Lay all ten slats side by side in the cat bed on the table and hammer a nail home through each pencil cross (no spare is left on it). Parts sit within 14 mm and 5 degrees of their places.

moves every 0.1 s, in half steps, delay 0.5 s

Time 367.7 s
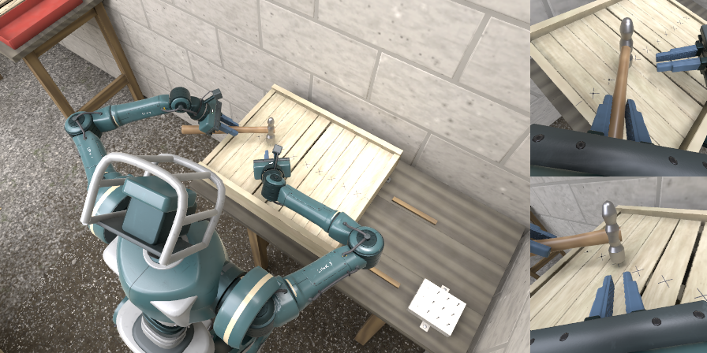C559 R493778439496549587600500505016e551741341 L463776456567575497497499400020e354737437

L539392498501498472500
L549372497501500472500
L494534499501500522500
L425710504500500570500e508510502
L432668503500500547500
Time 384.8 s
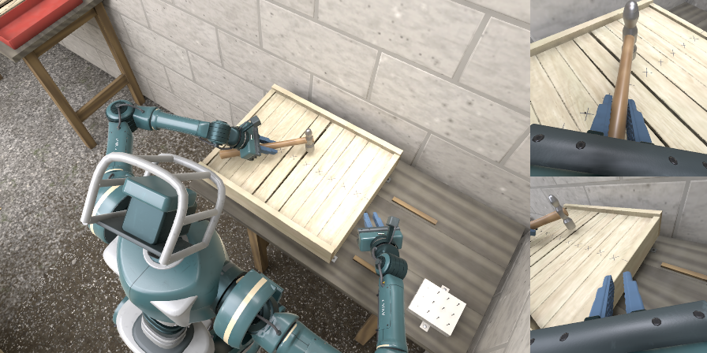C559 R564773378496549587600500505016e549735258 L496774441573566517510514401021e382735447

R411496561 L410500544489510507500
R409496564502500501500 L416498542490508505500
R410494563 L427500535492506505500
R410494563 L454500521495504501500
R410494563e515510617 L481500507
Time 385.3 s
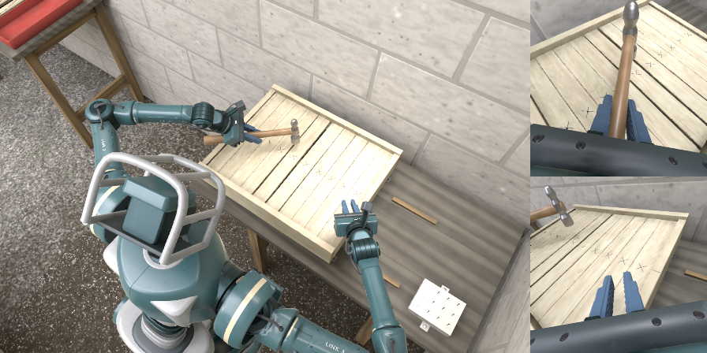C559 R545772391496549587600500505016e556731270 L480769449570571506502507400021e366731443

R410496563e505508622
R410496563e493510622 Le498502499
R410496563e485510622 L500496500
R410496563
R420506566 L500496500500500496500
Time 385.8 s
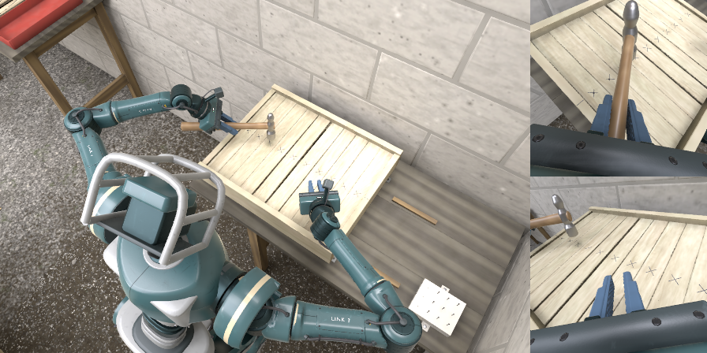C559 R521771409495549587600500505016e563733297 L465770456567574497496500400021e355732438

R436516571e458518601
R459530567e465518573
R481538559
R496532537
R501510514
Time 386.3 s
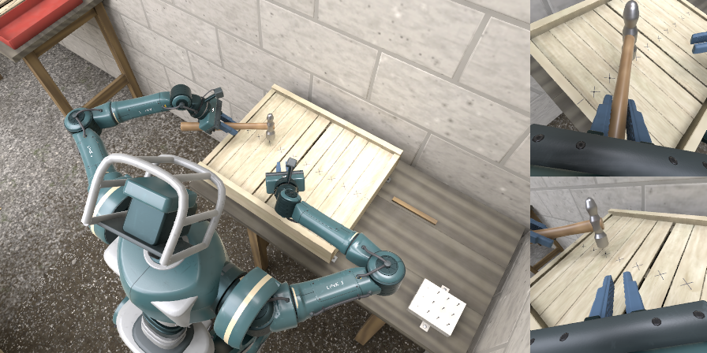C559 R498771426496549587600500505016e558737329 L465770456567574498496500400021e355733438

hold
hold
L533418499499500478500
L550374498499500471500
L496522500502498520500e522492511
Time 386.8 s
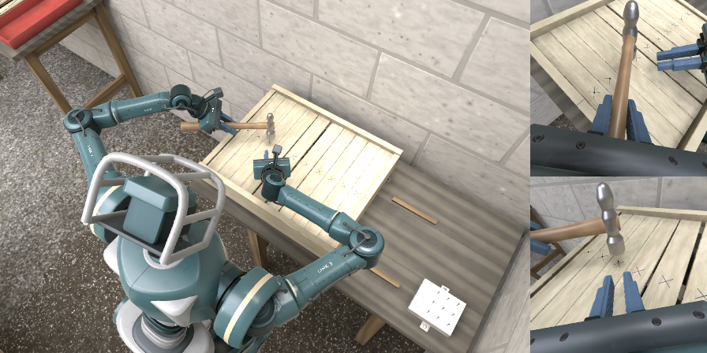C559 R493777439496548587600500505016e551741341 L465770456567574498496500400021e355733438

L426706502500498573500e523512512
L435668503499500551500
L491508499500502496500
L514450497499500474500
L515462498499500471500
